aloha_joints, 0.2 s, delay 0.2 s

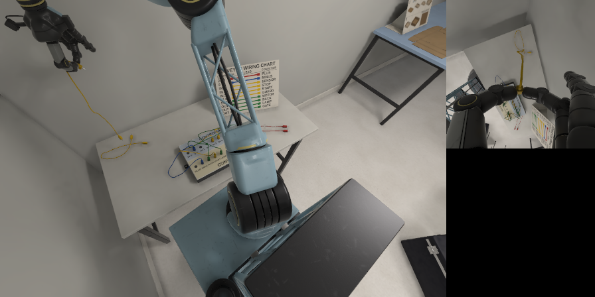R joints 21 48 74 71 -46 90 72, 788 209 564, 3 1 -100, 88 -47 3, 7, tips 0 -18 157, 30 94 177, 0 13 160, -30 101 174. Torso joints 633. Base. Head -37 58. Camera -5 162 970, 43 -32 -85, -60 -80 0
[0.359, 0.833, 1.283, 1.234, -0.805, 1.564, 1.261, 0.05, 0.000, -0.018, 0.157, 0.030, 0.094, 0.177, 0.000, 0.013, 0.160, -0.030, 0.101, 0.174, 0.633, 0.000, 0.000, 0.000, -0.646, 1.009]

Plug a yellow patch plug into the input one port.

[0.423, 0.817, 1.295, 1.275, -0.791, 1.536, 1.224, 0.00, 0.000, -0.013, 0.154, 0.030, 0.093, 0.177, 0.000, 0.003, 0.154, -0.030, 0.107, 0.170, 0.633, 0.000, 0.000, 0.000, -0.645, 1.009]
